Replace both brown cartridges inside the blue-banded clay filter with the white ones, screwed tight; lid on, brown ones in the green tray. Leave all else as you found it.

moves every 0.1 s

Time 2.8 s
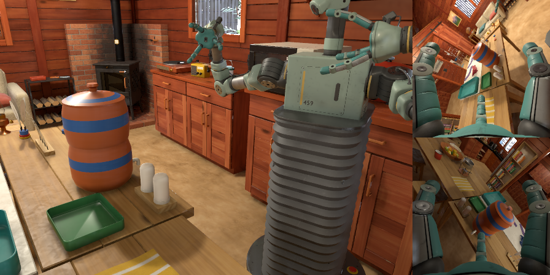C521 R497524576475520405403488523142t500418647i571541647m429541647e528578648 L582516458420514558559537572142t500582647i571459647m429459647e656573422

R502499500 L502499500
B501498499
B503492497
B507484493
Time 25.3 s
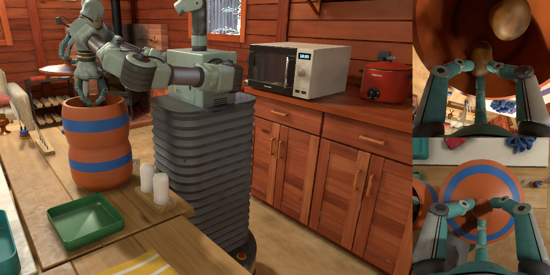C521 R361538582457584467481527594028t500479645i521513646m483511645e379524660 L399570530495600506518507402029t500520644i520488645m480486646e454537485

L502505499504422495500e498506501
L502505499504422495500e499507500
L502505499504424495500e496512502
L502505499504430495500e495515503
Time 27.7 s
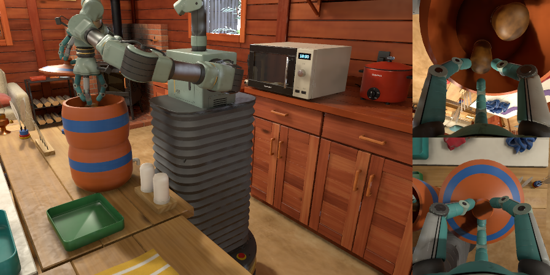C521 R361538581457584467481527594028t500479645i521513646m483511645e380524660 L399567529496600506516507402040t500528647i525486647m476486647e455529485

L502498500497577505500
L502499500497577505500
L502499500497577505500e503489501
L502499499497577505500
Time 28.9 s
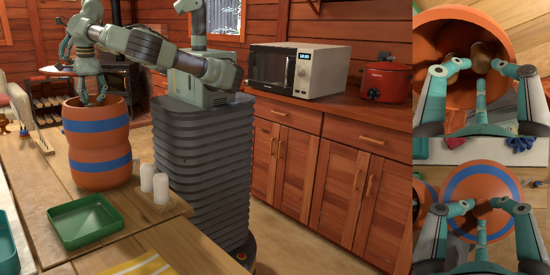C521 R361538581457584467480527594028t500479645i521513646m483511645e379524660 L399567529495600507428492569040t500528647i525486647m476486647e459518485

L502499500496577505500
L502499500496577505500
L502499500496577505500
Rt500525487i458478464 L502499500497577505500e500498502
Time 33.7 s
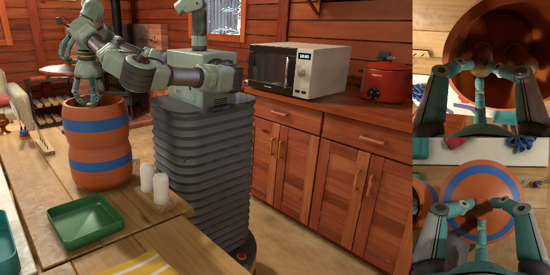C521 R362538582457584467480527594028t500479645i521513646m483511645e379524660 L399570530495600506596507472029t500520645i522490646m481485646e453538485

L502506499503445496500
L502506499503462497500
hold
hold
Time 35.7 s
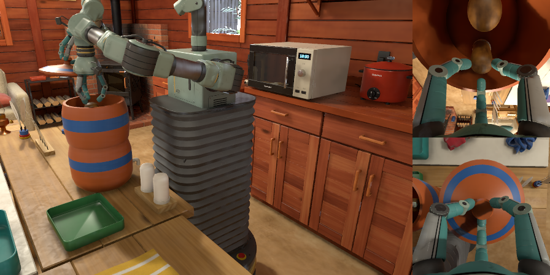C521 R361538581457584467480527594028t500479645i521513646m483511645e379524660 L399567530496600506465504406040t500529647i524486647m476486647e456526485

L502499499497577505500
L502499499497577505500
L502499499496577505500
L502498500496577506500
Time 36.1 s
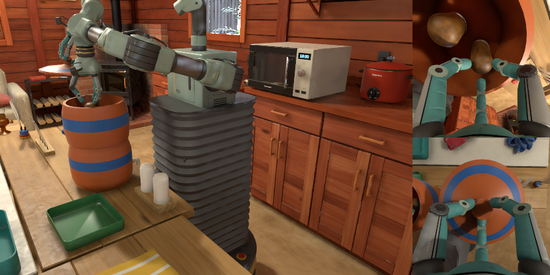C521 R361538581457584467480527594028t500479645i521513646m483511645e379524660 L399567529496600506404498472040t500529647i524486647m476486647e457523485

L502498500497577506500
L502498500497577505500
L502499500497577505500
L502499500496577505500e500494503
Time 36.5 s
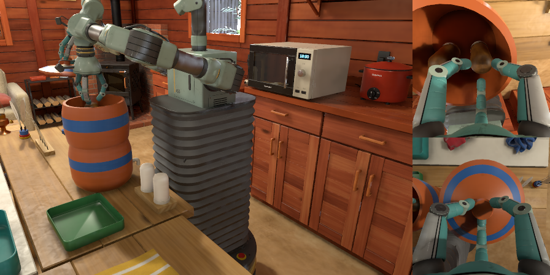C521 R361538581457584467481527594028t500479645i521513646m483511645e379524660 L399567529496600507415493552040t500529647i524486647m476486647e459519485

L502499500496577505500
L502499500496577505500
L502499500497577505500
L502498500497577505500
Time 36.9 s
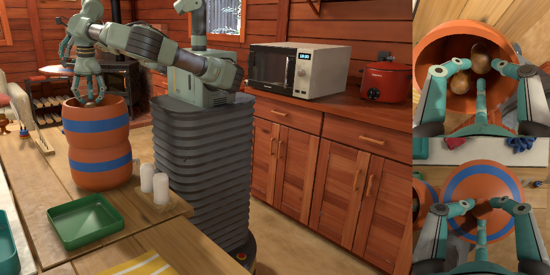C521 R361538581457584467480527594028t500479645i521513646m483511645e379524660 L399567530495600506482493598040t500529647i524486647m476486647e460516486

L502498500497577505500
L502498500496577505500
L502499500496577505500
L502499500496578505500
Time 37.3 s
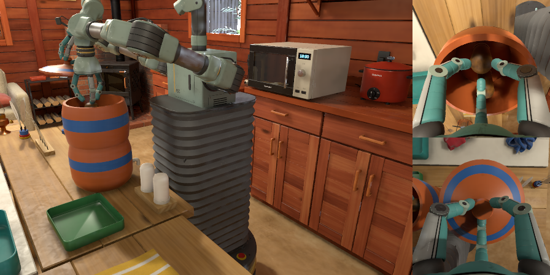C521 R361538581457584467480527594028t500479645i521513646m483511645e379524660 L399567530495600506560498580040t500529647i524486647m476486647e460514487

L502499500497578505500e499499502
L502499500497574505500
L502499499498554503500
L502499499499531502500
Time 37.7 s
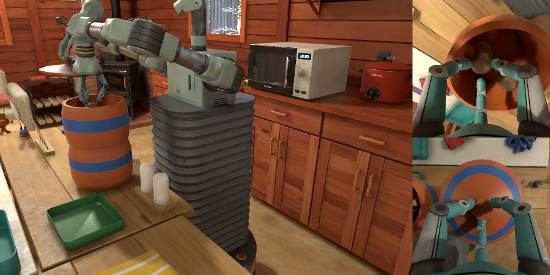C521 R361538581457584467481527594028t500479645i521513646m483511645e379524660 L399567530495600506597503524040t500529647i524486647m476486647e461513487

hold
L502498500
hold
hold
L502507500t500495500i496503500m504502500
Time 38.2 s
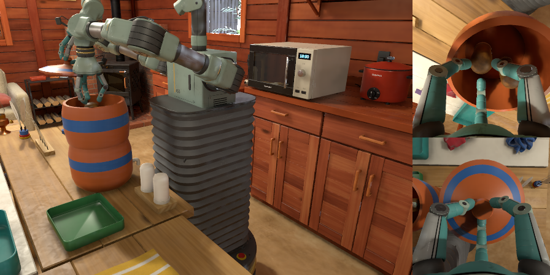C521 R361538581457584467480527594028t500479645i521513646m483511645e379524660 L399567529495600507599504513040t500529647i524486647m476486647e461513487

L502515500m505503500
L502516500500497500500t500495500i495503500
L502511500500491500500t500496499i495503498m505503498
L502505500501472498500t500494498i492504497m507504497
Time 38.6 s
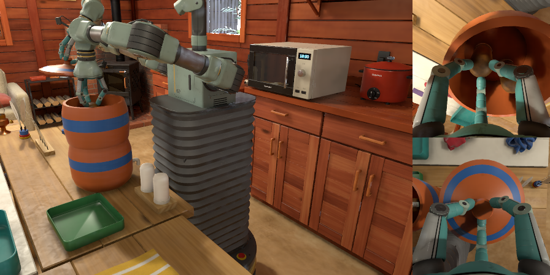C521 R362538581457584467480527594028t500479645i521513646m483511645e379524660 L399570530495600507598504518032t500524647i522488647m480488646e461515486

Ri458479465 L502505500502451496500
L501505500503434495500
L501505500504426495500i491504497e495512499
L501505500504423495500e495514498
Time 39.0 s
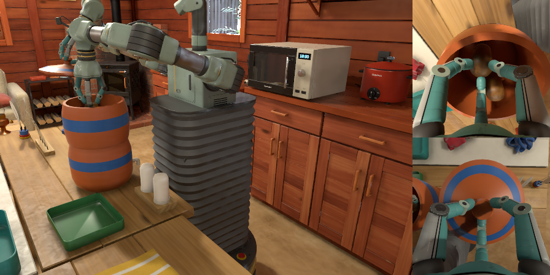C521 R362538581457584467481527594028t500479645i521513646m483511645e379524660 L399570530495600506574500567031t500523646i522489646m480489646e460516486

L502505500504423495500
L502505500504422494500
L502505500504422494500
L502505500504422494500
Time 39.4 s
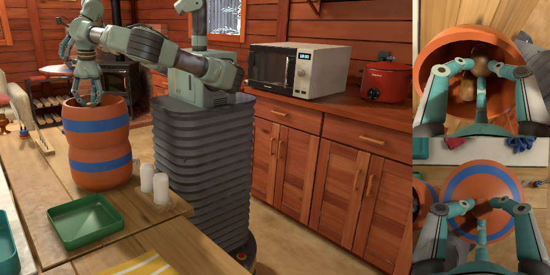C521 R361538581457584467480527594028t500479645i521513646m483511645e379524660 L399570530495600506490493599029t500522646i522491646m480489646e459518485

L502505500504422495500
L502505500504422495500e494516498
L502505500505422495500
L502506500505422494500
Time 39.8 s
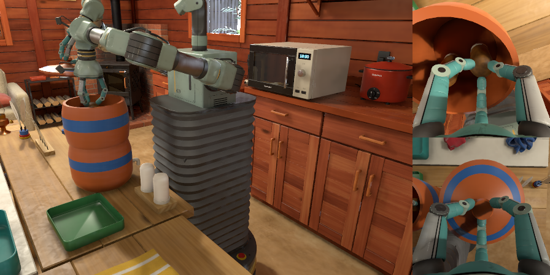C521 R362538581457584467480527594028t500479645i521513646m483511645e379524660 L399569530494600506427492567029t500522646i521491645m480489646e459521485

L502506500505422494500
L502506500505422494500
L501506500504422494500
L501506500504422495500
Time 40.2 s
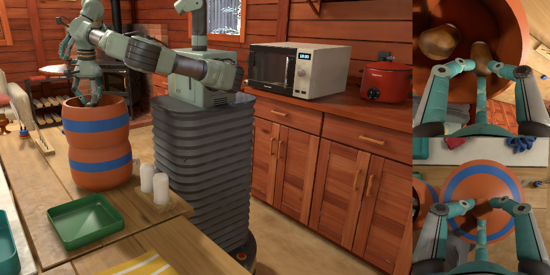C521 R362538582457584467480527594028t500479645i521513646m483511645e379524660 L399569530495600506402496481029t500521646i520490645m479489647e458524484

L501506500504422495500e493520500
L501506500504422495500e493522500
L501506500505422495500
L501506499505422495500
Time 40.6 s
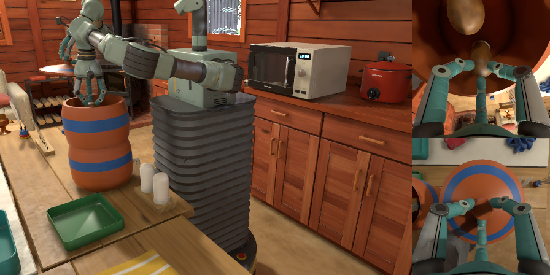C521 R362538582457584467481527594028t500479645i521513646m483511645e379524660 L399569530495600506439501421028t500520645i520490645m479488647e456528484

L501506499505422495500
L502506499505422495500
L502506500504422494500
L502506500504422494500e491523504
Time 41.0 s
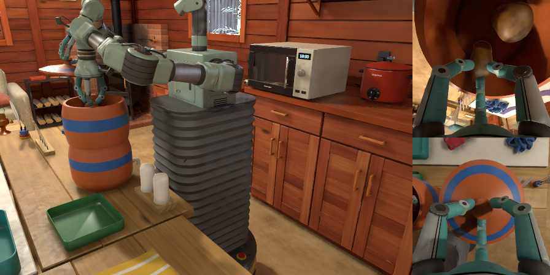C521 R362538582457584467481527594028t500479645i521513646m483511645e379524660 L399569530494600506528507404028t500520645i520489646m480486647e455532484

L501506500505422494500e493521503
L501506499505422495500e493519503
L502506499505423495500e495517502
L502506499504429495500
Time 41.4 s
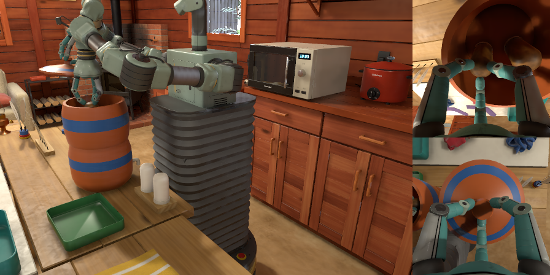C521 R362538582457584467480527594028t500479645i521513646m483511645e379524660 L399569530494600506589508455029t500520645i521490647m481486646e453536485

L502506499504435495500
L502506499503445496500
L502506499503462497500
hold
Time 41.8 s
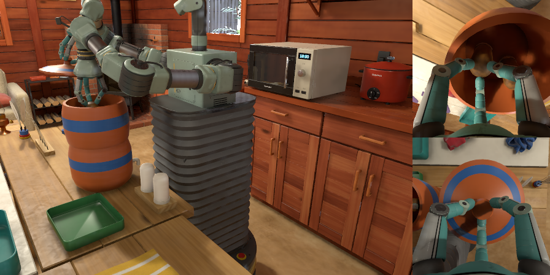C521 R361538582457584467481527594028t500479645i521513646m483511645e379524660 L399569530494600506599505509029t500520645i521490647m481486646e452541486

hold
hold
hold
L502495500500505499500i492502497
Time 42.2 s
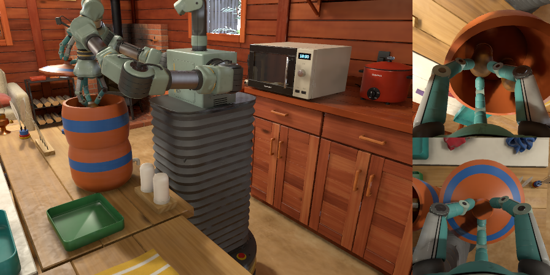C521 R362538582457584467480527594028t500479645i521513646m483511645e379524660 L399569530494600506599505513029t500520645i521490647m482486645e451542487

L502486500500513500500t500501500i494501498m503505499
L502484500499530501500t500506501i501497499m497501500
L503486500499547504500t500512501i510494501m490496501
L503492500498562505500t500512501i512493501m488494501
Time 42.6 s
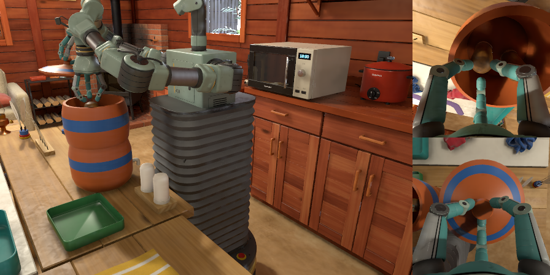C521 R361538581457584467480527594028t500479645i521513646m483511645e379524660 L399565530495600507598506480039t500529646i524487646m477486646e452537487

L503496500498570506500i508495501m492496501
L502498500498574507500
L501499499498575507500
L501499499498576507500
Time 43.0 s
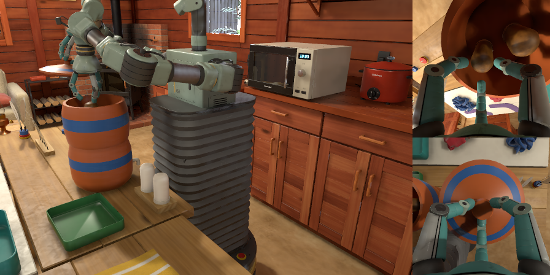C521 R361538581457584467480527594028t500479645i521513646m483511645e379524660 L399565530494599509562510423051t500534647i529483647m471484647e454533485

L502498500497576508500
L502498500497576508500
L502498500497575509500
L502499500497575509500
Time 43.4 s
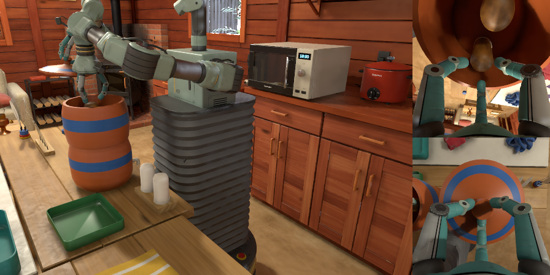C521 R361538581457584467480527594028t500479645i521513646m483511645e379524660 L399565530494599511475509403051t500534647i529483647m471484647e456528484

L502499500497575509500e504493498
L502499500497576509500
L502498500497575510500
Rt500523488i458479464m540481465 L502498500497572510500
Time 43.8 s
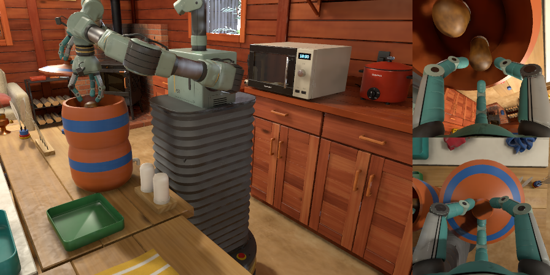C521 R361538581457584467480527594028t500479645i521513646m483511645e379524660 L399565530494599512418502443051t500534647i529483647m471484647e458525483

L502500500497567510500
L502509499497555508500
L502518499498541506500
L502525499499525504500
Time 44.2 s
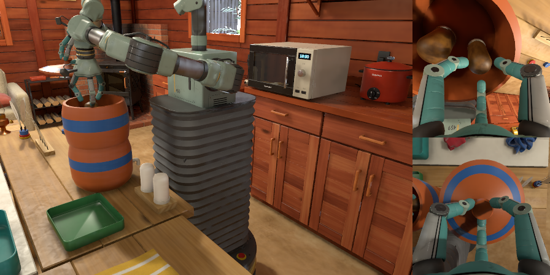C521 R361538581457584467480527594028t500479645i521513646m483511645e379524660 L399568530493599514401492508051t500534647i529483647m471484647e459524482

L502525500
L502518500500505501500
hold
hold
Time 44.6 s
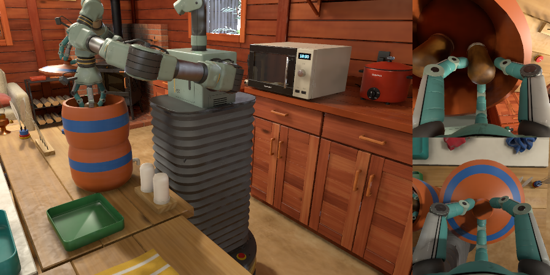C521 R361538581457584467481527594028t500479645i521513646m483511645e379524660 L399574530493599514402491515051t500534647i529483647m471484647e459529481

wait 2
L502499500
Lt500496500i496502500m504502500
Lt500495500
Lt500495500i496503500m501501500
Lt500494498i492505497m508505497
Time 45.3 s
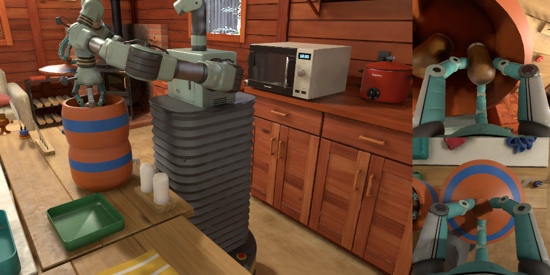C521 R361538581457584467481527594028t500479645i521513646m483511645e379524660 L399574530493599514402491515046t500531647i527484647m472484647e459529480

Lt500481492i476514488m525514488
Lt500469484i463521475m538522475
L502498500500499500500t500466482i460523471m541523471
L503498500500493500500m540523471
L503498500500486500500i461523472e498506500
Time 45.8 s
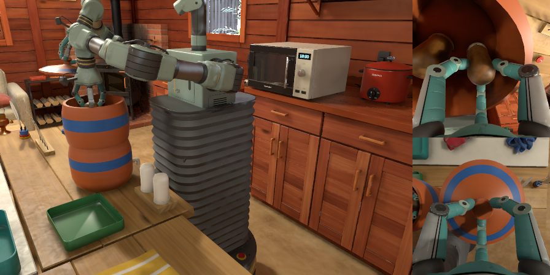C521 R361538581457584467481527594028t500479645i521513646m483511645e379524660 L399575530493599514401491514043t500529646i525485646m474485646e459529481

L503497500500479500500
L503497500500475500500
L503496500500476501500
L502495500500480501500
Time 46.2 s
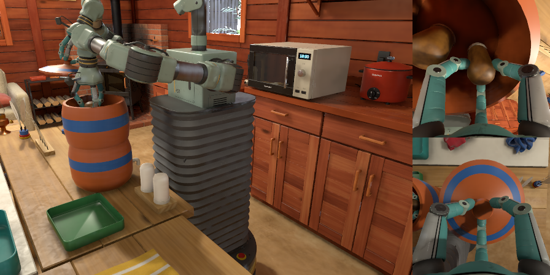C521 R361538581457584467480527594028t500479645i521513646m483511645e379524660 L399574530490599512401491493043t500529646i526485646m475485646e459530480

L502495500500487501500
L502496500500493500500
hold
hold
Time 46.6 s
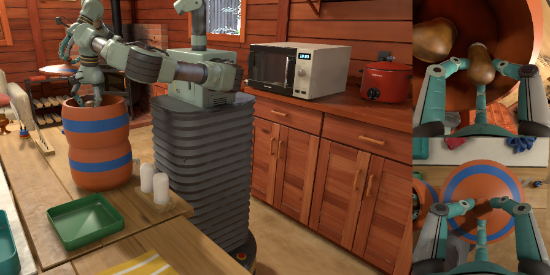C521 R361538581457584467480527594028t500479645i521513646m483511645e379524660 L399574530488599510403491479043t500529646i526485646m475485646e459530480

hold
L502486500
L502473500
L502454500
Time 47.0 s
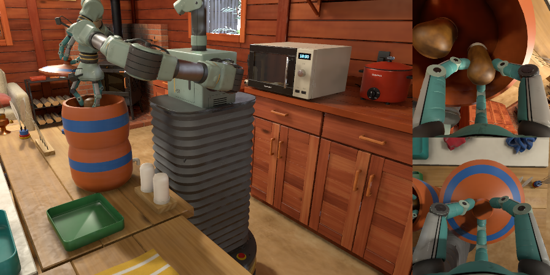C521 R361538581457584467481527594028t500479645i521513646m483511645e379524660 L399571530488599510403491478043t500529646i526485646m475485646e459528481

L502440500
L502428500
L503421498500501501500
L504421488499508503500
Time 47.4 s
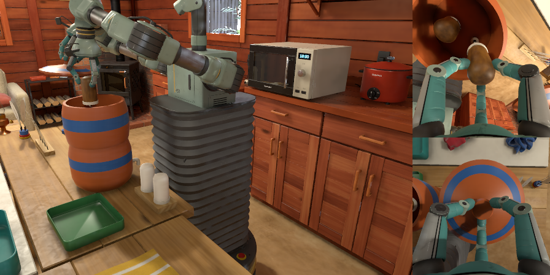C521 R361538581457584467481527594028t500479645i521513646m483511645e379524660 L399548529488599510403491479043t500529646i526485646m475485646e461514485

L506429473498518505500
L508452451495531508500
L510477433492542511500
L512496420488550512500
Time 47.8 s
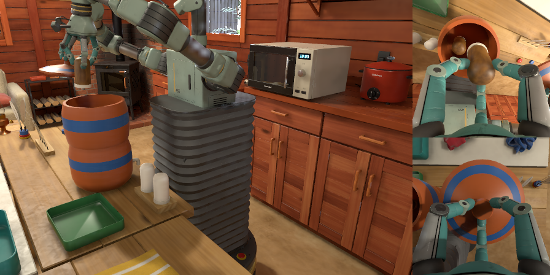C521 R361538582457584467480527594028t500479645i521513646m483511645e379524660 L400534518484598510401484505043t500529646i526485646m475485646e469503485

L512507416486554512500e534512463
L512511415483554511500
L512515417480554511500
L512522420478553510500
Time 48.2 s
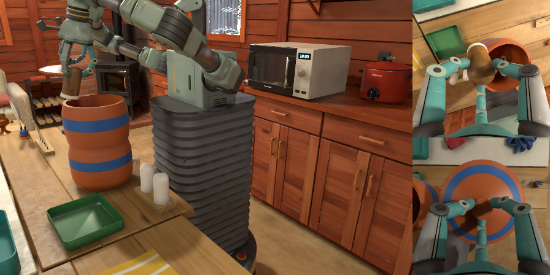C521 R361538581457584467481527594028t500479645i521513646m483511645e379524660 L403538488475597504428478566043t500529646i526485646m475485646e481506474

L512531425476551509500
L510545434475546509500
L509558444475540509500
L507569460478533508500
